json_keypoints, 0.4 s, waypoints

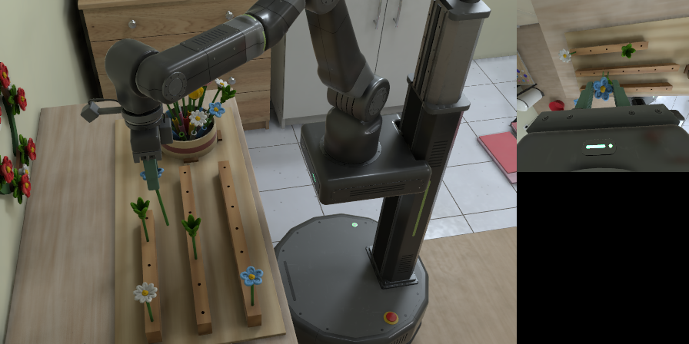R 569 328 303, 1 11 -99, 0 -99 -11, 35. Base. Camera 505 1095 1030, -12 -71 -69, -98 17 0
{"arm": {"points": [567.8, 315.1, 422.7, 568.9, 354.9, 306.3, 568.7, 300.7, 300.5]}, "base": [0.0, 0.0, 0.000]}

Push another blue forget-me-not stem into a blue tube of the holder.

{"arm": {"points": [611.3, 163.7, 434.1, 604.7, 209.0, 320.1, 604.2, 157.8, 311.6]}, "base": [0.0, -0.1, 0.000]}
